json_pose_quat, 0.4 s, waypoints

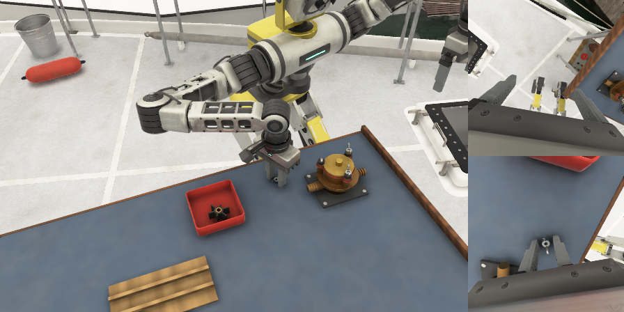R 324 -309 855, 0 0 -100, -98 -19 0, 28. L 459 131 1041, 0 0 -100, 0 -100 0, 110. Base. Camera 857 -721 1642, -61 34 -72, 55 83 -8
{"right": {"position": [0.324, -0.309, 0.855], "rotation": [0.000, -0.770, 0.638, 0.000], "gripper": 0.028}, "left": {"position": [0.459, 0.131, 1.041], "rotation": [0.000, -1.000, 0.000, 0.000], "gripper": 0.110}, "base": [0.000, 0.000, 0.000]}

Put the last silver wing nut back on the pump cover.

{"right": {"position": [0.324, -0.309, 0.854], "rotation": [0.000, -0.767, 0.641, 0.000], "gripper": 0.000}}
